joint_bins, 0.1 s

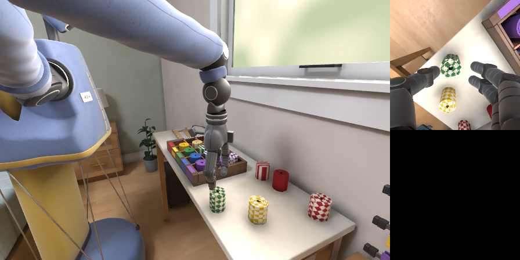R joints 125 60 -128 117 -76 11 82, 649 -428 111, 0 1 -100, 49 87 1, 57, tips 0 -40 177, 15 39 178, -15 39 178. Torso joints 588. Base. Camera 530 -930 434, 11 94 -31, 99 -12 -3

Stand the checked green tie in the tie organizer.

129 129 126 127 129 128 126 95 128 128 128 128 128 128 128 128 128 127 128 128 128
